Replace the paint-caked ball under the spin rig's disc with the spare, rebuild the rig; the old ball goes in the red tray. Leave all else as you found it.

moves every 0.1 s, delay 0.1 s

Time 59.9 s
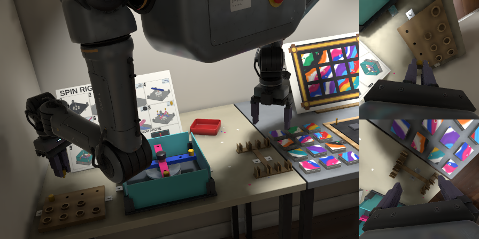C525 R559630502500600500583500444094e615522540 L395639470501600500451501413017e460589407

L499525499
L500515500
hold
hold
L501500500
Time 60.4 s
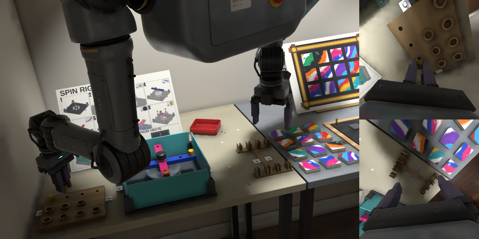C525 R559630502500600500583500444094e615522540 L394650469500600500452500412017e459589406

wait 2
L500500500
L500502500
L500505500
L499506500
L499505500
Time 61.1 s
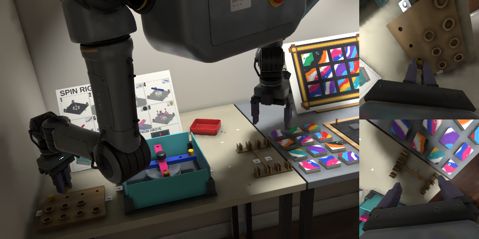C525 R559630502500600500583500444094e615522540 L394652469500600500452500412017e459589406

L500505500
L500505500
L500505500
L500505500
L500505500
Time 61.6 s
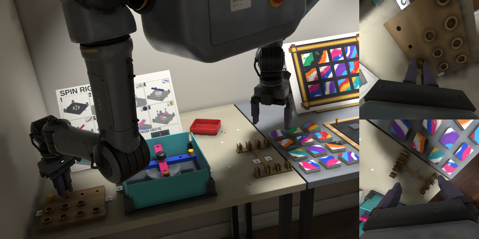C525 R559630502500600500583500444094e615522540 L394654469500600500452500412017e459589407

L500506500
L500506500
L500505500500500500514
hold
hold
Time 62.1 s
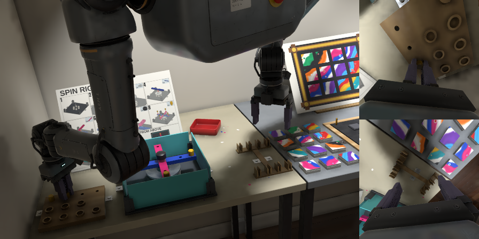C525 R559630502500600500583500444094e615522540 L394657469500600500452500412017e458589407

hold
hold
hold
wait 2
L500490500
L500478500
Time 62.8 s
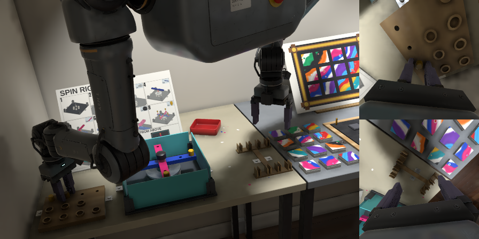C525 R559630502500600500583500444094e615522540 L394657469500600500452500412031e458589407

L501467500
L503461499
L512464498500503499500
L523472497499506499500
L537484495499509500500
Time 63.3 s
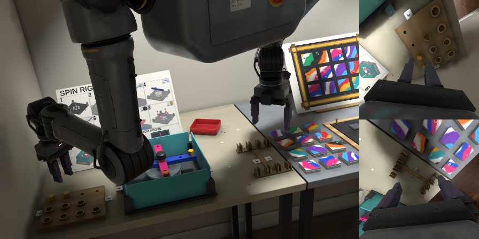C525 R559630502500600500583500444094e615522540 L397639469500600501449501414031e461590405

L547494494500511500500
L553499492500512499500
L554500493500513499500
L554500493500513500500
L554500493500513500500
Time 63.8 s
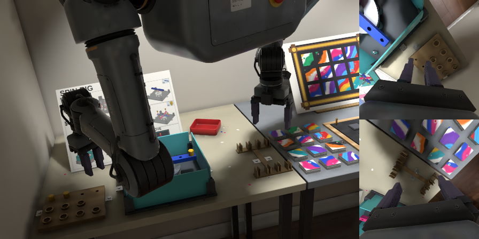C525 R559630502500600500583500444094e615522540 L424635467500600500432500427031e472588392

L554501493500513499500
L554501493500513499500
L554500493500513500500
L553500493500512500500
L550500493500512499500
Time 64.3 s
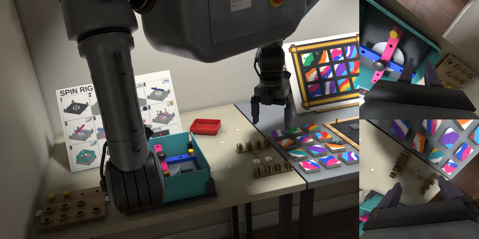C525 R559630502500600500583500444094e615522540 L454635464499600500416499446031e470585375

L545500495500511499500
L534500497500508499500
L522501498500506499500
L511501499
hold
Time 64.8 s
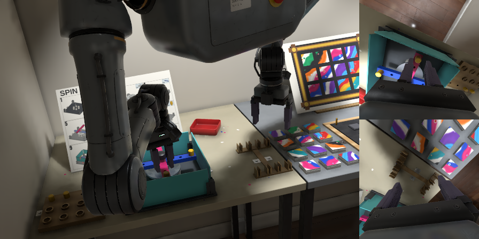C525 R559630502500600500583500444094e615522540 L473636462500600500408500460031e462584372

hold
hold
L500507500
L500515500
L500516500
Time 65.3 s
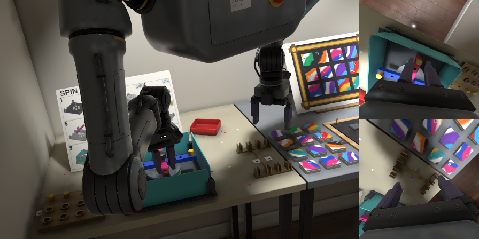C525 R559630502500600500583500444094e615522540 L474638462500600500408500460031e462584372

L500513500
L500508500
hold
L500501500
L500501500500500500470
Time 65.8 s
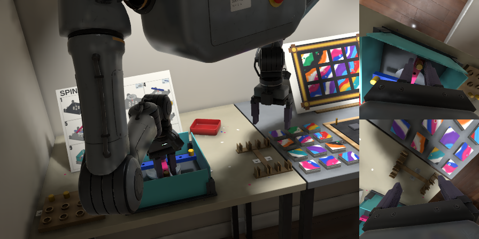C525 R559630502500600500583500444094e615522540 L474643462500600500408500460031e460584373

hold
hold
hold
hold
hold
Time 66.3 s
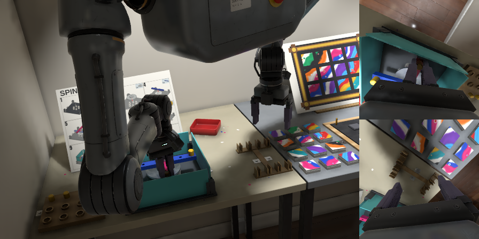C525 R559630502500600500583500444094e615522540 L474643462500600500408500460017e460584373

L500498500
L500493500
L500488500
L499482500e507500500
L497479500500499500500e509500500
L489483502500497500500e510500500
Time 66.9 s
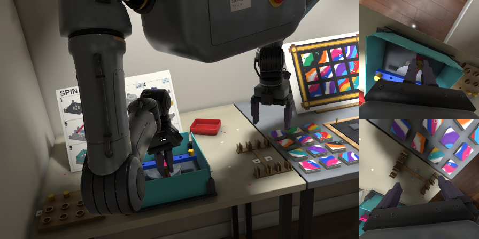C525 R559630502500600500583500444094e615522540 L474638462500600500408500460017e462584372

L478491504500494501500e511501502
L466496507500491501500e514501505
L457499508500488500500e515502509
L452500509500486500500
L449500509500486501500
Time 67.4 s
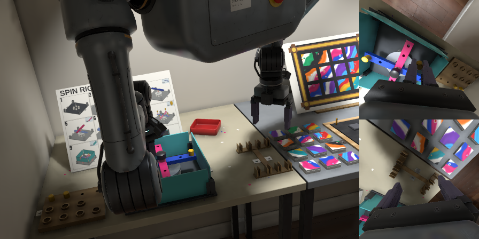C525 R559630502500600500583500444094e615522540 L459633464501600500415501448017e470584375

L449500510500486501500
L449500510500486501500
L448500510500485501500
L448500510500485501500
L449500510500486500500
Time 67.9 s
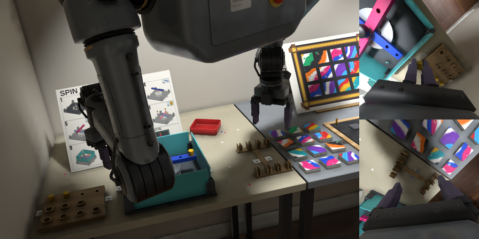C525 R559630502500600500583500444094e615522540 L431633468501600500432500427017e472588388

L451502509500487500500
L459509508500489501500
L469518506500491501500
L482528503500495501500
L492534501500498501500
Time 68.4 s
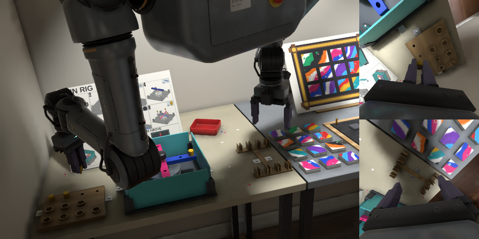C525 R559630502500600500583500444094e615522540 L407637471501600500451500413017e464590402

L498530500
L500520500
L500510500
hold
hold
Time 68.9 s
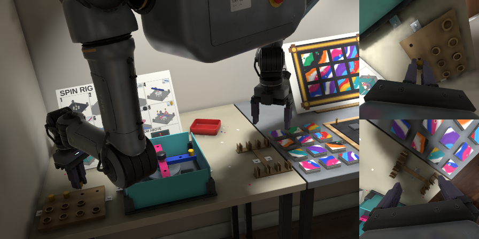C525 R559630502500600500583500444094e615522540 L405650471500600500452500412017e463590402

hold
L500501501
L500503500
L500505500
L500506500
L500505500
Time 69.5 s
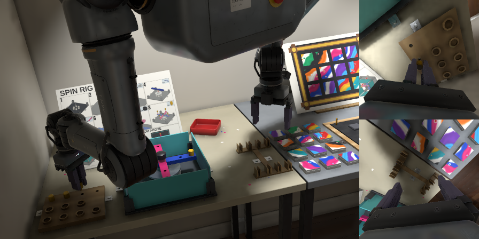C525 R559630502500600500583500444094e615522540 L405651471500600500452500412017e463590402

L500505500
L500505500
L500505500
L500505500
L500505500
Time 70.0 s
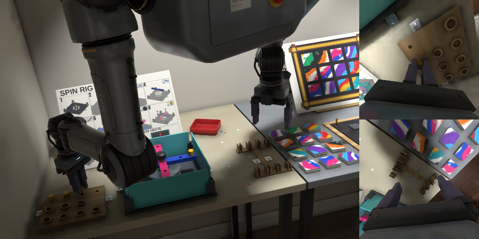C525 R559630502500600500583500444094e615522540 L405654471500600500452500412017e463590402

L500505500
L500505500
L500504500500500500514
hold
hold
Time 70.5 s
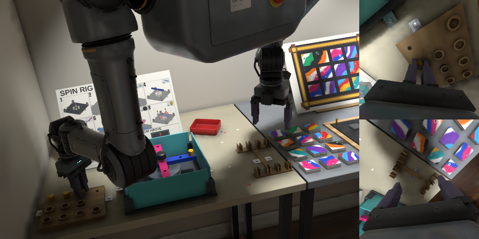C525 R559630502500600500583500444094e615522540 L405657471500600500452500412017e463590403

L500500500
hold
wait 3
L500489500
L500477500
L500467500
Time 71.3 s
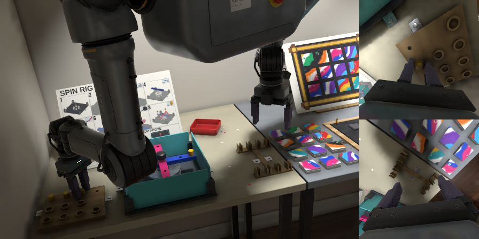C525 R559630502500600500583500444094e615522540 L405655471500600500452500412031e463590402

L502461500
L509462502500498499500
L519467503500497499500
L533479506500495500500
L545492507499493500500
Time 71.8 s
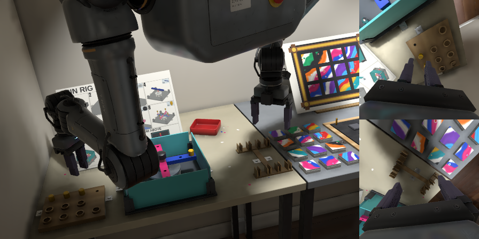C525 R559630502500600500583500444094e615522540 L409636472500600501454501411031e464590401

L552498508499492500500
L554500509500491500500
L555500510500491499500
L555501510500491499500
L555500510501491499500
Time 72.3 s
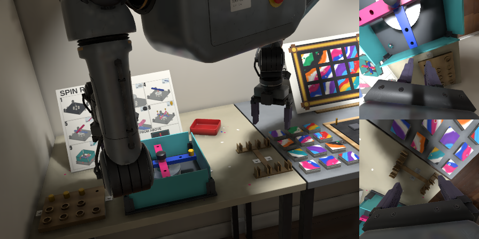C525 R559630502500600500583500444094e615522540 L437634478500600500468500405031e463589392

L555500509501492500500
L555500510500492500500
L554500511500491499500
L555500511500491499500
L555500509500492499500
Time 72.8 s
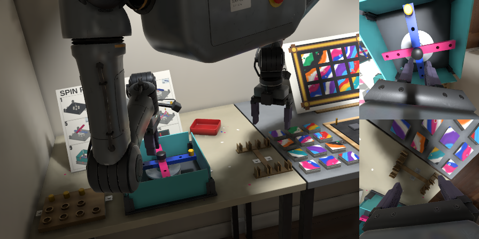C525 R559630502500600500583500444094e615522540 L467634485500600500485500401031e457589396

L549500509500492499500
L542500508500493499500
L529503505500496500500
L516506503500498500500
L506505501
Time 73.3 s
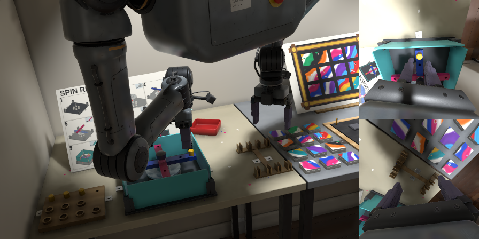C525 R559630502500600500583500444094e615522540 L491634490500600500498500400031e458589407

hold
hold
hold
L500508500
L500515500
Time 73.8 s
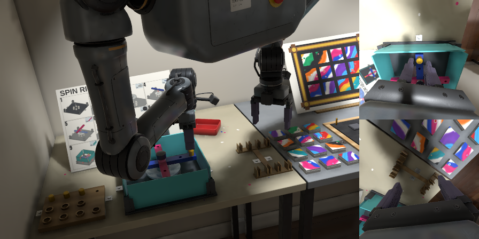C525 R559630502500600500583500444094e615522540 L493635490500600500499500400031e459590407

L500516499
L500513500
L500508500
L500503500501500500500
hold
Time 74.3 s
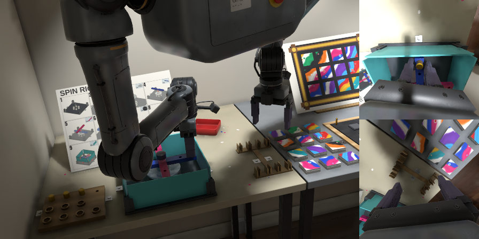C525 R559630502500600500583500444094e615522540 L493643490500600500499500400031e461590406

L500500500
L500500500500500500470
hold
hold
hold
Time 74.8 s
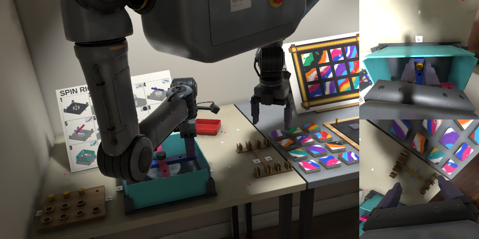C525 R559630502500600500583500444094e615522540 L493643490500600500499500400019e461590406

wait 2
L500499500
L500494500
L500487500
L500480501
L498476500
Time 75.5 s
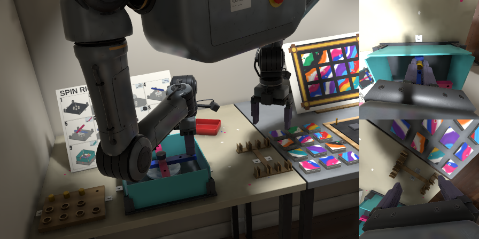C525 R559630502500600500583500444094e615522540 L493640490500600501499501400017e460590406

L492479499500501500500e498500498
L484486497500503500500
L472493495499505500500
L460498493499507500500
L452500492500509500500
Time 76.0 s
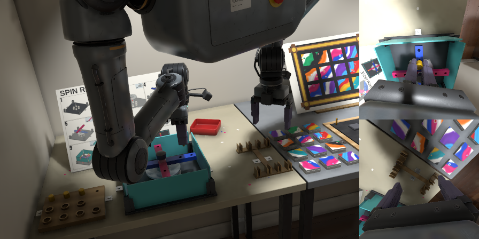C525 R559630502500600500583500444094e615522540 L485630489500600500494500400017e458590404

L449501491500510500500
L448501491500509501500
L448500491500509501500
L448500491500509501500
L449500491500509500500
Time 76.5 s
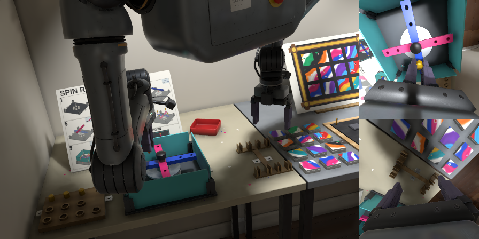C525 R559630502500600500583500444094e615522540 L458631483501600500477500403017e460589393

L448500492500510500500
L448500492500510501500
L449501492500509501500
L452503492500509501500
L462512494500507501500
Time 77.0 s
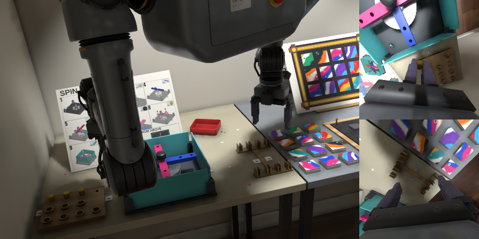C525 R559630502500600500583500444094e615522540 L429631476501600500460501409017e465589394

L472523496500505501500
L485533498
L495537500
L499531500500500500500
L500521500
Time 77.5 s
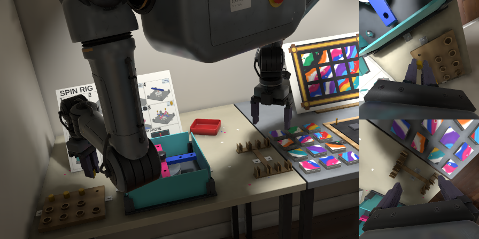C525 R559630502500600500583500444094e615522540 L416645474500600500452500412017e465589398

L500510501
hold
hold
hold
L500501500
L500503499
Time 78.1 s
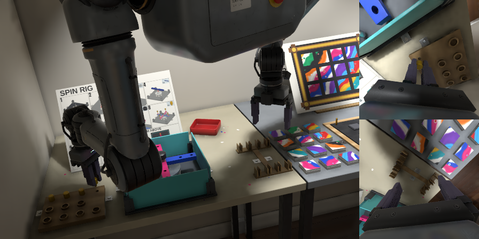C525 R559630502500600500583500444094e615522540 L416650474500600500452500412017e466589398

L500505499
L501506499
L501505500
L500505501
L499505501
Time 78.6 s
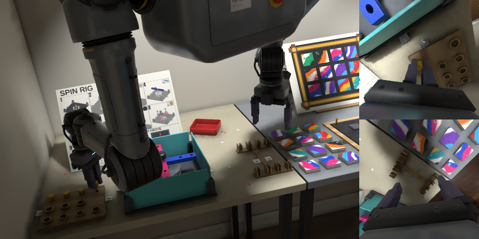C525 R559630502500600500583500444094e615522540 L417653473500600500452500412017e466589398

L500505500
L500505499
L500506500
L500505500
L500505500
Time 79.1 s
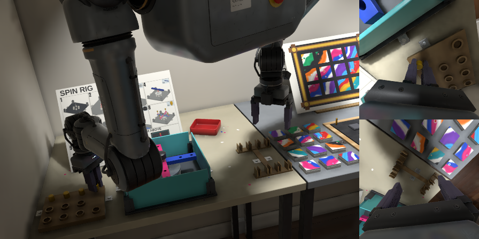C525 R559630502500600500583500444094e615522540 L416656474500600500452500412017e466590399

L501504500500500500514
L500502500
hold
L500500500
hold
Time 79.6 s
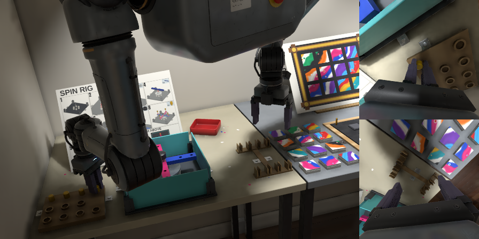C525 R559630502500600500583500444094e615522540 L416657474500600500452500412017e466590399

hold
hold
hold
hold
hold
hold
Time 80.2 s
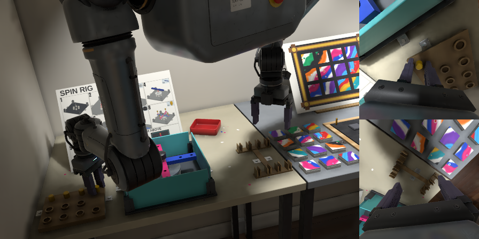C525 R559630502500600500583500444094e615522540 L416657474500600500452500412031e466590399

hold
L500489500
L500477500
L500467500
L501461500
L508462502500502500500
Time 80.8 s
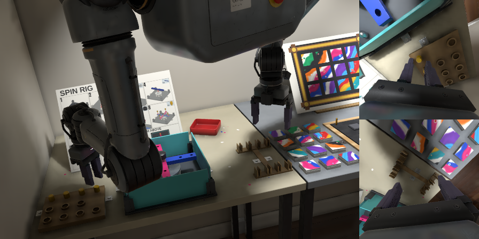C525 R559630502500600500583500444094e615522540 L417646474500600500452500412031e466589398

L517468503500505500506
L531479505499509500500
L543490508499513500511
L550497509500515500500
L553500509500515500510
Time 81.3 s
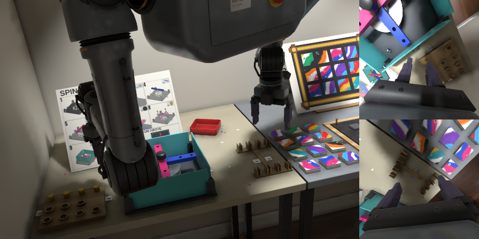C525 R559630502500600500583500444094e615522540 L432634477500600500439500421042e465589394

L554500510500515499500
L554500511500515499504
L551500510500514499500
L545500509500513500500
L534501506500510500500
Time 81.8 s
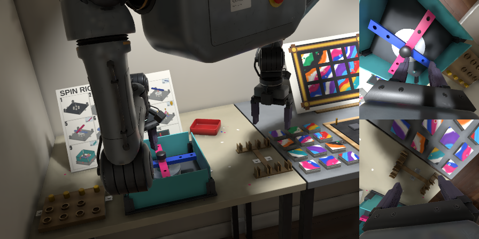C525 R559630502500600500583500444094e615522540 L461633484500600500419500441050e463589393

L522501504500506499500
L511500502500503499500
L503499501500501499503
L500500500
hold
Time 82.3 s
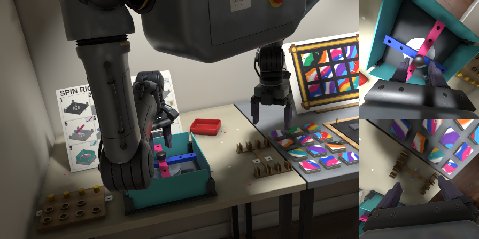C525 R559630502500600500583500444094e615522540 L469634485500600500415500448050e463589396

hold
L500500501500500500503
hold
hold
hold
L500502500501511500500
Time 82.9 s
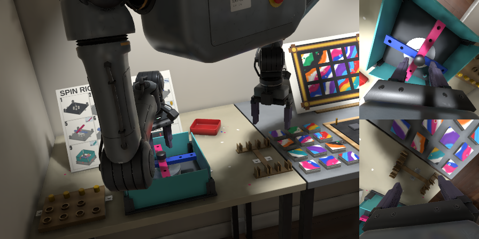C525 R559630502500600500583500444094e615522540 L469634486500600500415500448053e463589396

L500505500501524500497
L500507499500537500500
L500509499500547500500
L500510500500549500500
L500509500500546500500
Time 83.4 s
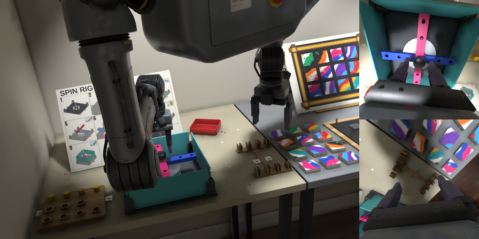C525 R559630502500600500583500444094e615522540 L469637485500600500400500499050e467589395

L500507500500537500500
L500505500500525500460
L500502500500512500460
L500500500500503500460
hold
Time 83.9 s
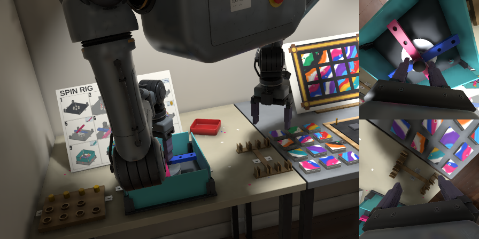C525 R559630502500600500583500444094e615522540 L469640485500600500416500555050e469589397

hold
L500500500500500500464
hold
hold
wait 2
L500500500500477500500
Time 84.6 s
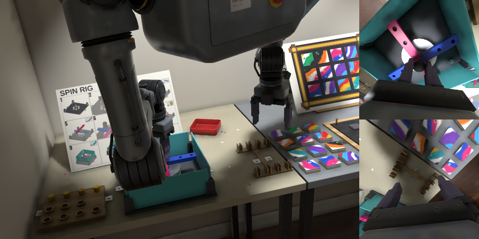C525 R559630502500600500583500444094e615522540 L469640485500600500416500555031e469589397

L500500500500454500500
L500500500500446501500
L500500500500446500500
L500500500500446500500
L500500500500447500500
